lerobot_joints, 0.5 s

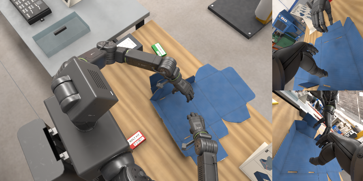R joints 39 55 -64 115 72 -33 -19, 444 -95 928, 12 25 -96, 41 87 28, 45, tips 13 11 104, 17 68 106, 3 68 105, -10 68 102, -23 70 92. L joints 44 34 -59 102 -120 61 171, 491 46 925, 0 0 -100, -46 89 0, 68, tips 13 1 105, 18 -80 105, 3 -80 105, -10 -80 102, -23 -81 89. Torso joints 800. Base. Camera 84 -303 2034, 19 40 -90, 86 -51 -4
{"right_j1.pos": 38.5, "right_j2.pos": 55.2, "right_j3.pos": -64.2, "right_j4.pos": 114.6, "right_j5.pos": 72.5, "right_j6.pos": -32.6, "right_j7.pos": -19.1, "right_grip.pos": 56, "right_thumb_x.pos": 12.9, "right_thumb_y.pos": 10.6, "right_thumb_z.pos": 104.2, "right_index_x.pos": 17.5, "right_index_y.pos": 67.8, "right_index_z.pos": 105.5, "right_middle_x.pos": 3.0, "right_middle_y.pos": 68.1, "right_middle_z.pos": 105.2, "right_ring_x.pos": -10.4, "right_ring_y.pos": 68.2, "right_ring_z.pos": 102.2, "right_little_x.pos": -22.8, "right_little_y.pos": 69.6, "right_little_z.pos": 91.7, "left_j1.pos": 44.4, "left_j2.pos": 34.4, "left_j3.pos": -59.2, "left_j4.pos": 101.9, "left_j5.pos": -119.9, "left_j6.pos": 60.9, "left_j7.pos": 171.3, "left_grip.pos": 85, "left_thumb_x.pos": 12.7, "left_thumb_y.pos": 0.9, "left_thumb_z.pos": 104.7, "left_index_x.pos": 17.6, "left_index_y.pos": -79.8, "left_index_z.pos": 105.0, "left_middle_x.pos": 3.4, "left_middle_y.pos": -79.8, "left_middle_z.pos": 105.2, "left_ring_x.pos": -10.1, "left_ring_y.pos": -80.4, "left_ring_z.pos": 102.3, "left_little_x.pos": -23.1, "left_little_y.pos": -80.7, "left_little_z.pos": 89.0, "t1.pos": 800.4, "forward.pos": 0.0, "left.pos": 0.0, "turn_left.pos": 0.0}

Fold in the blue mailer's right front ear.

{"right_j1.pos": 5.2, "right_j2.pos": 73.3, "right_j3.pos": -46.7, "right_j4.pos": 124.7, "right_j5.pos": 129.9, "right_j6.pos": -18.4, "right_j7.pos": -86.8, "right_grip.pos": 55, "right_thumb_x.pos": 13.0, "right_thumb_y.pos": 10.8, "right_thumb_z.pos": 105.0, "right_index_x.pos": 17.5, "right_index_y.pos": 67.8, "right_index_z.pos": 105.5, "right_middle_x.pos": 3.0, "right_middle_y.pos": 68.1, "right_middle_z.pos": 105.2, "right_ring_x.pos": -10.4, "right_ring_y.pos": 68.0, "right_ring_z.pos": 102.2, "right_little_x.pos": -22.8, "right_little_y.pos": 69.6, "right_little_z.pos": 91.6, "left_j1.pos": 38.6, "left_j2.pos": 30.6, "left_j3.pos": -59.6, "left_j4.pos": 93.9, "left_j5.pos": -124.1, "left_j6.pos": 55.0, "left_j7.pos": 166.0, "left_grip.pos": 86, "left_thumb_x.pos": 12.8, "left_thumb_y.pos": 1.1, "left_thumb_z.pos": 104.7, "left_index_x.pos": 17.6, "left_index_y.pos": -80.1, "left_index_z.pos": 105.0, "left_middle_x.pos": 3.5, "left_middle_y.pos": -80.0, "left_middle_z.pos": 105.2, "left_ring_x.pos": -10.1, "left_ring_y.pos": -80.8, "left_ring_z.pos": 102.3, "left_little_x.pos": -23.2, "left_little_y.pos": -80.7, "left_little_z.pos": 89.0, "t1.pos": 800.0, "forward.pos": 0.0, "left.pos": 0.1, "turn_left.pos": 0.0}
